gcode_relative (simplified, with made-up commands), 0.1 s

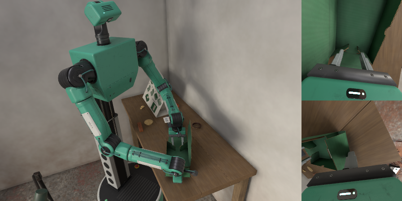R 533 -70 59, -19 36 -91, 43 -81 -41, 0. L 404 168 71, 3 0 -100, -88 -48 -2, 54. Base. Camera 910 -731 1016, -54 68 -50, 81 57 -9

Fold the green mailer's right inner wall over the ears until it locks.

T1 G91 G1 X-4.7 Y8.4 Z7.2 A2.6 B1.2 C0.0 S0.0
T2 G91 G1 X0.0 Y0.0 Z0.0 A0.0 B0.0 C0.0 S55.8
